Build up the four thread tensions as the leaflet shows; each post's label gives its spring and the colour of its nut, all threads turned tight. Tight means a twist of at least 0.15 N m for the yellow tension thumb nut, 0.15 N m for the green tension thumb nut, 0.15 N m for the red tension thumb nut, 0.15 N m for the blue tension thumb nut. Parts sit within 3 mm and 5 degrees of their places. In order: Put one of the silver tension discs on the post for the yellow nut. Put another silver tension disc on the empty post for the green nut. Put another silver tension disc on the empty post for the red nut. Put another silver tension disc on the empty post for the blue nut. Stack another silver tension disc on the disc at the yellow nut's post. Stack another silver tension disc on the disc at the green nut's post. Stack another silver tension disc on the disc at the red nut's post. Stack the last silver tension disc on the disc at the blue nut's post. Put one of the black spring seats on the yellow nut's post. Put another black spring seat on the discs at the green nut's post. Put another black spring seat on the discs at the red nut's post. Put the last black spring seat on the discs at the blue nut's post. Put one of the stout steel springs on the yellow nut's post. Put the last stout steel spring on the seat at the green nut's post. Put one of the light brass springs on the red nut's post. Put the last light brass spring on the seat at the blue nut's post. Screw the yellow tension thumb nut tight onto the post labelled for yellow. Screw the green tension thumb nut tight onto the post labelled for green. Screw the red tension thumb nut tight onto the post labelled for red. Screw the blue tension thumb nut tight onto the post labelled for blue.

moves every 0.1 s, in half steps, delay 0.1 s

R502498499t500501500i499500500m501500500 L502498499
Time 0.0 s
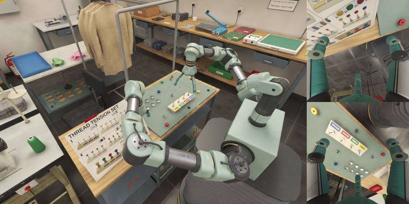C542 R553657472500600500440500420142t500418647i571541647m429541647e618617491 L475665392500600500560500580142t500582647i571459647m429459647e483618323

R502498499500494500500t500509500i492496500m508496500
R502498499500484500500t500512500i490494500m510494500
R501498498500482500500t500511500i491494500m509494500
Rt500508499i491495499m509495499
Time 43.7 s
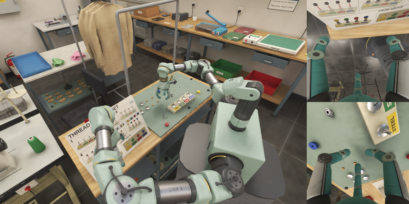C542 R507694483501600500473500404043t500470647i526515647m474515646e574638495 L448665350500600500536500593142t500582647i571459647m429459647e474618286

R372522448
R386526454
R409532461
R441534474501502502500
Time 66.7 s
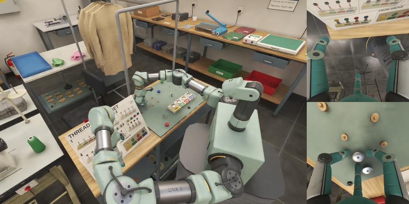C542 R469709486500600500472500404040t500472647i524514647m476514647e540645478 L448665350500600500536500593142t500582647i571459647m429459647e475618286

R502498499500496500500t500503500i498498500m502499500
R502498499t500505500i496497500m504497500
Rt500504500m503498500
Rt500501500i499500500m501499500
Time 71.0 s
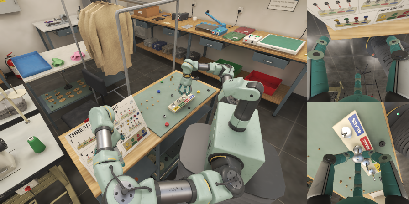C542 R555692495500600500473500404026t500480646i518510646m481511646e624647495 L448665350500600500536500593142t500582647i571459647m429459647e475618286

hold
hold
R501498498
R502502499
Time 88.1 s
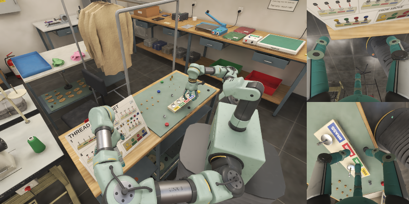C542 R563694478501600500474501403043t500470646i526515647m475515647e630650493 L448665350500600500536500593142t500582647i571459647m429459647e474618286

R499454475499500502500
R501460488
R501474496
hold
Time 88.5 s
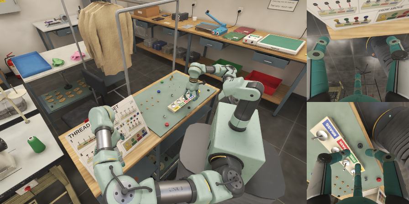C542 R563688475500600500474500403043t500470646i526515647m475515647e628648494 L448665350500600500536500593142t500582647i571459647m429459647e474618286

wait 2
Rm499500500
Rt500492503i506504502m493504502
Rt500479504i521512504m479512504
Rt500462503i536521502m464521502
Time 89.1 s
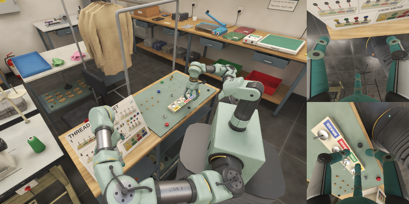C542 R563688475500600500474500403051t500466648i529517648m471517648e628648494 L448665350500600500536500593142t500582647i571459647m429459647e474618286

Rt500459499i538522498m462522498
Rt500470497i527516496
Rt500482496i514508496m486508496
hold
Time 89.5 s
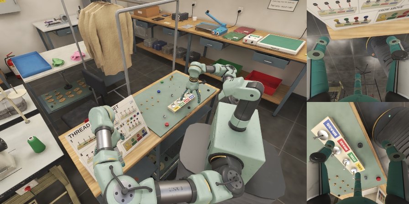C542 R563688475500600500474500403140t500423648i568539648m432539648e628648494 L448665350500600500536500593142t500582647i571459647m429459647e474618286

Rt500496498
R501496496t500505500i497498500m503498500
R502496494t500514500i490494500m510494500
R502496492
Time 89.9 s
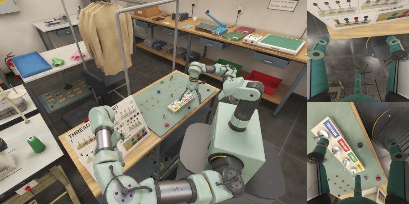C542 R563688475500600500474500403142t500420647i569540647m431540647e628648494 L448665350500600500536500593142t500582647i571459647m429459647e474618286

R501498490t500510499i491495499m509495499
R501498488t500506499i492495499m508495499
R503500484500502500500t500505500i491495500m509495500
R503502482t500505500i490494500m510494500
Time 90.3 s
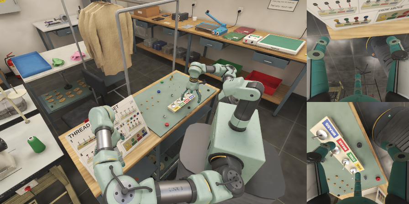C542 R563688474500600500474500403114t500434646i556533647m444532647e628648494 L448665350500600500536500593142t500582647i571459647m429459647e474618286

R502508486t500506500i490494500m510494500
R501514490500502500500t500507500i490494500m510494500
R502522494t500508500i490494500m510494500
R501526496t500508500i490494497m510494497
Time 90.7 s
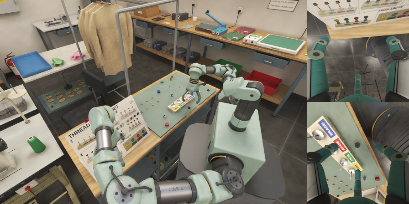C542 R563689472500600500473500404092t500442647i545526647m455526647e628648494 L448665350500600500536500593142t500582647i571459647m429459647e474618286

R501528496t500508500i490494493m510494493
R501528498t500508500i490494489m510494489
R501530498t500509499i489494489m511494489
R502530499t500512493i490494492m510495492
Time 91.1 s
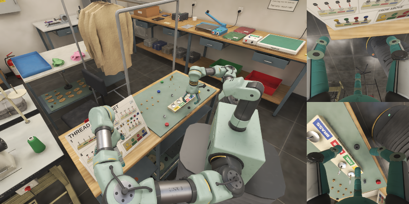C542 R563694472500600500473500404065t500452647i532518638m469518638e629649493 L448665350500600500536500593142t500582647i571459647m429459647e474618286

R502530499t500512490i492495496m508496496
R502526499t500513488i498499499m502499499
R501526498t500511492i497499500m503498500
R501524496t500508496i498499500m502499500
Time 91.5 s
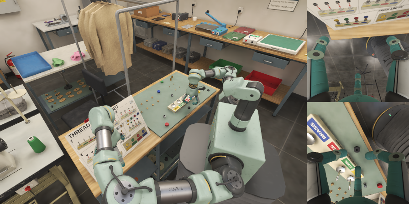C542 R563700472500600500473500404042t500467635i524513633m476514633e630650493 L448665350500600500536500593142t500582647i571459647m429459647e474618286

R501522496t500504500i499500500m501499500
R503520497t500496503i496498498m504498498
R501518498t500494502i499500500m501500500
R501516498t500503498
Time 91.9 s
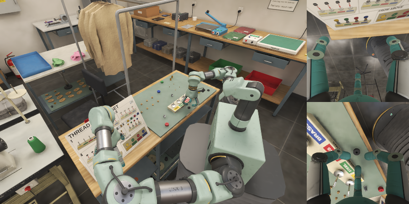C542 R563704472500600500473500404036t500470635i521512632m479512632e630650493 L448665350500600500536500593142t500582647i571459647m429459647e474618286

R501514498
R501512498i501500500m499500500
R502510499
R502510499
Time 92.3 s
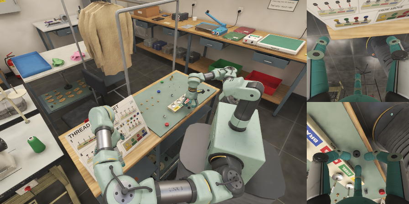C542 R563707472500600500473500404034t500474632i521513633m479512633e630650493 L448665350500600500536500593142t500582647i571459647m429459647e474618286

R502508499
R501506498
R501504498
R501502498
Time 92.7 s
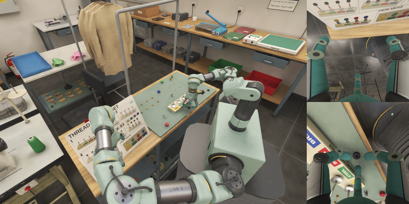C542 R563708472500600500473500404034t500475632i522512633m479512633e630651493 L448665350500600500536500593142t500582647i571459647m429459647e474618286

hold
R501500498
hold
hold
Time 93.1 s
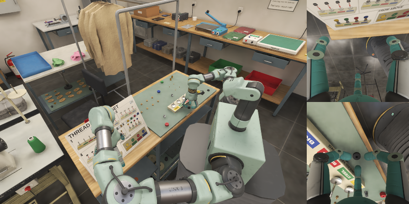C542 R563709472500600500473500404034t500475632i522513633m479512633e630651493 L448665350500600500536500593142t500582647i571459647m429459647e474618286

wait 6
R502498499
hold
R503500497
R503500497
R503504497
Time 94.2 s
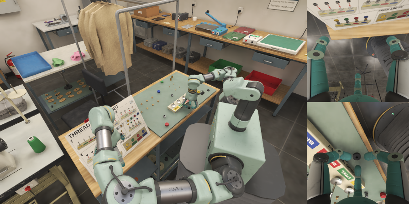C542 R563709472500600500473500404034t500475632i522513633m479512633e631651493 L448665350500600500536500593142t500582647i571459647m429459647e474618286

R502506499
R502510499
R502512499
R502514499
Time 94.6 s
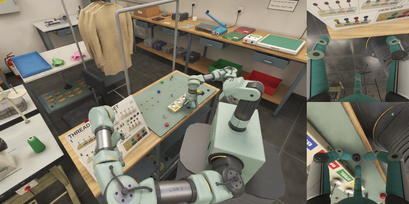C542 R564711472500600500473500404034t500475632i522513633m479512633e631651493 L448665350500600500536500593142t500582647i571459647m429459647e474618286

R501512498
R501510498
R501506498t500503500i496498500m504498500
R501502498500498500500t500510500
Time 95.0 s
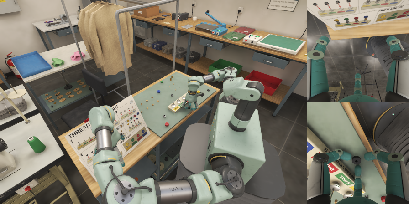C542 R564713472500600500472500404034t500475632i522512633m479512633e631651493 L448665350500600500536500593142t500582647i571459647m429459647e474618286

R501500498500496500500i496498500m504498500
Rt500503500i496497500m504497500
R502498499t500502500i496497500m504497500
R506498495i496498500m504498500
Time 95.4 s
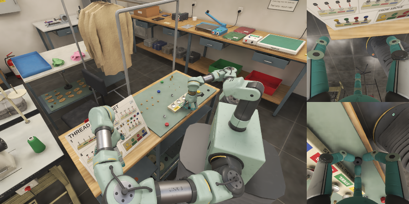C542 R563714472500600500474500403022t500483632i517510633m483510633e631651493 L448665350500600500536500593142t500582647i571459647m429459647e474618286

R508498494t500501499i498499499m502499499
R510498493t500502498i496498497m504498497e504510495
R510498493m505498497
Rt500504498i496497497m505497497
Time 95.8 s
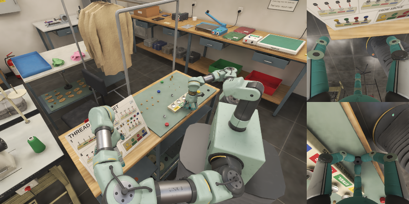C542 R565714472500600500474500403018t500483632i515508632m485509632e632652492 L448665350500600500536500593142t500582647i571459647m429459647e474618286

Ri496498498
hold
Rt500503499
hold
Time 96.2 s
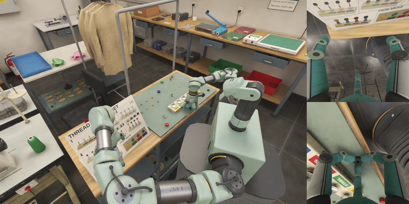C542 R565714471500600500474500403017t500484632i514508631m485508632e632653492 L448665350500600500536500593142t500582647i571459647m429459647e474618286

hold
R501492496
R501482496
R501460496
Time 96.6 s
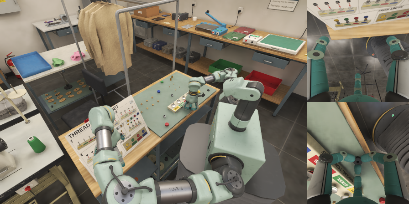C542 R565713471500600500474500403017t500484632i514508631m485508632e632653492 L448665350500600500536500593142t500582647i571459647m429459647e474618286

R494436498
R473414498
R446404501
R416408501
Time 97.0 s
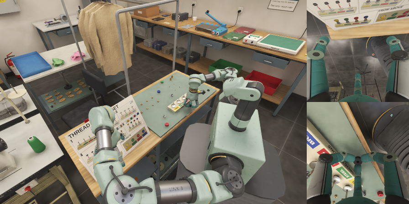C542 R563704471500600500474500403017t500484632i514508631m485508632e628649494 L448665350500600500536500593142t500582647i571459647m429459647e474618286

R396422501500502500500
R385442500
R385460500
R396480501e394450506
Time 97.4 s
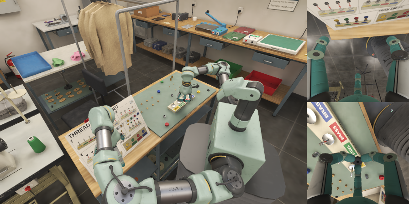C542 R546692472501600500473500404017t500484632i514508631m485508632e609639498 L448665350500600500536500593142t500582647i571459647m429459647e474618286

R415496500
R444512500
R471520500501502502500
R490518499
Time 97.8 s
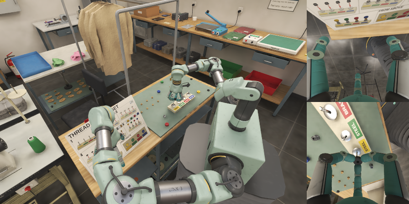C542 R533692472501600500473500404017t500484632i514508631m485508632e598635498 L448665350500600500536500593142t500582647i571459647m429459647e475617286

R498510499
R501502498500500500500
hold
hold
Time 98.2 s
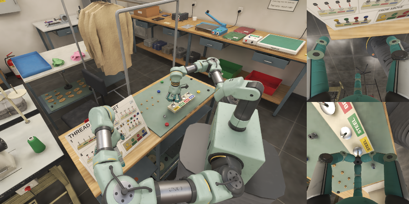C542 R532694472500600500473500404017t500484632i514508631m485508632e598635498 L448665350500600500536500593142t500582647i571459647m429459647e475617286

hold
R502498499
R502500499
R502504499
R501506496
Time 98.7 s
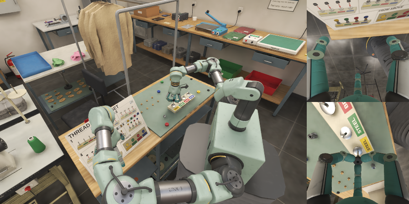C542 R532694472500600500473500404017t500484632i514508631m485508632e598635498 L448665350500600500536500593142t500582647i571459647m429459647e475617286

R501506496
R501504498
R501502498
hold
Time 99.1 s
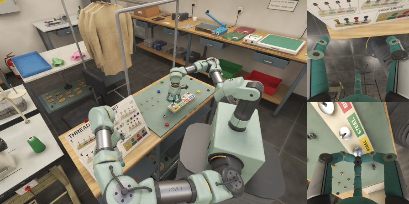C542 R532695472500600500473500404017t500484632i514508631m485508632e598636498 L448665350500600500536500593142t500582647i571459647m429459647e474617286

hold
hold
R502508499
R502520499
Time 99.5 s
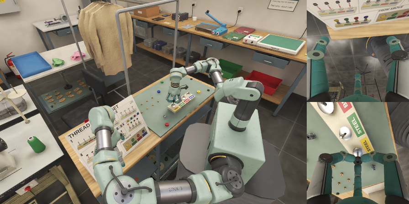C542 R532696472500600500473500404017t500484632i514508631m485508632e597636498 L448665350500600500536500593142t500582647i571459647m429459647e474617286

R502532499t500503498i497498499m504497498
R501536498
R501532498
R501524498
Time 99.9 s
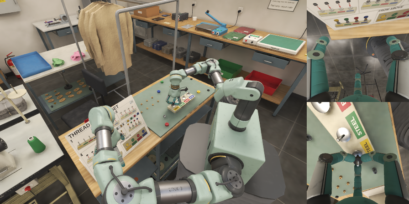C542 R532702472500600500473500404017t500484632i514508632m485508632e597638498 L448665350500600500536500593142t500582647i571459647m429459647e474617286

R502516499
Ri497498498m503497498
Rt500501499i499499499m501499499
R501500496500496500500t500499500i501500500m499500500
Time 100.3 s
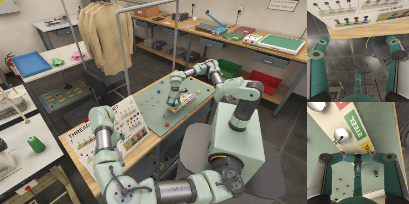C542 R532704472500600500473500404017t500484632i514508632m485508632e597639498 L448665350500600500536500593142t500582647i571459647m429459647e475617286

R501498496t500498500i502501500m498501500
Rt500497500i503502500m497502500
Rt500496500i504503500m496502500
Rt500493500i505503500m495503500
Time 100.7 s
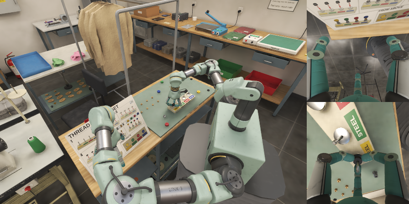C542 R532704472500600500474500403024t500481632i517510632m482510632e597639498 L448665350500600500536500593142t500582647i571459647m429459647e475617286

Rm497502500
Ri503502500
hold
R501482498
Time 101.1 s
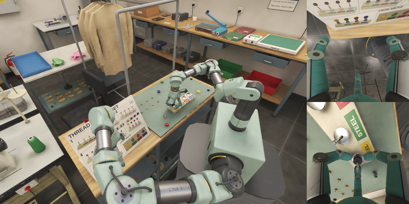C542 R532704472500600500474500403033t500475632i521512632m479512632e597639498 L448665350500600500536500593142t500582647i571459647m429459647e475617286

R502464499
R509436505
R521414513
R549422531
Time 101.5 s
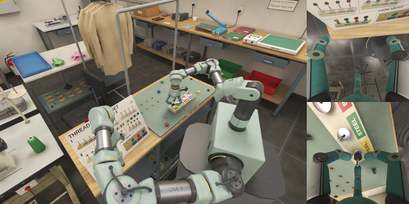C542 R533696473500600500475500403033t500475632i522513632m479512632e599637498 L448665350500600500536500593142t500582647i571459647m429459647e475617286

R581448551500502500500
R608476567
R619494577
R623500580
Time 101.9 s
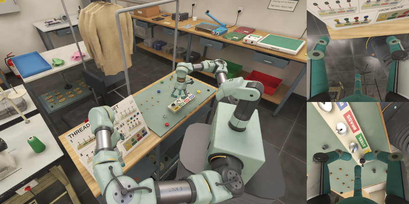C542 R548690483499600500474500403033t500475632i522513632m479512632e616642497 L448665350500600500536500593142t500582647i571459647m429459647e475617286

R621502577
R621502577e602568463
R619502577
R619508577
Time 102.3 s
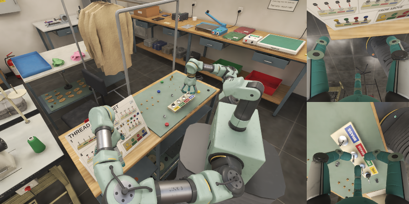C542 R567691496499600499474499404033t500475632i522513632m479512632e634653491 L448665350500600500536500593142t500582647i571459647m429459647e475618286

R619514577e589514453
R619522577e583498451
R619526577
R619528577502502499500
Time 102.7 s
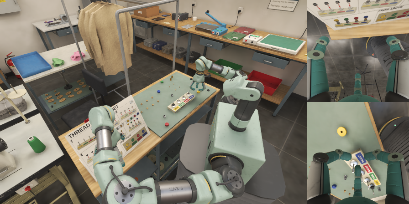C542 R586694509499600499474499404033t500475632i522513632m479512632e648655483 L448665350500600500536500593142t500582647i571459647m429459647e474617286

R619532577
R616532574
R611532570e533506472
R595536561
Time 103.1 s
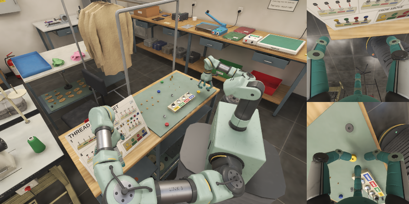C542 R605700521499600499473499404033t500475632i522513632m479512632e657655477 L448665350500600500536500593142t500582647i571459647m429459647e474617286

R578542548
R550540529
R527536514
R509524505
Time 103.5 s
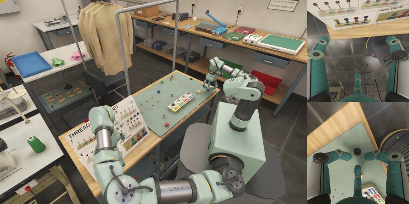C542 R615707528500600500473499404033t500475632i522513632m479512632e659657474 L448665350500600500536500593142t500582647i571459647m429459647e474618286

R502514501
hold
hold
hold
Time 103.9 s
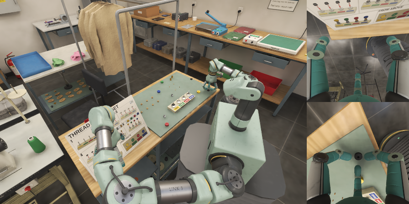C542 R615709528500600500473500404033t500475632i522513632m479512632e659658474 L448665350500600500536500593142t500582647i571459647m429459647e474618286

R503502497
R504510495
R504518495
R501520496
R501518498
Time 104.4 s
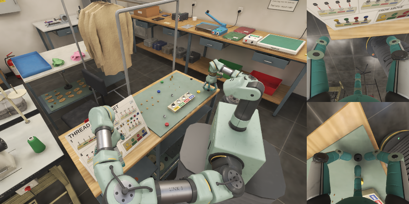C542 R615711528500600500473500404033t500475632i522513632m479512632e660659474 L448665350500600500536500593142t500582647i571459647m429459647e474618286

R501512498t500505500i497498500m503498500
Ri492495500m504498500
R501500498500498500500i496498500
Rt500503500i496498500m504498500
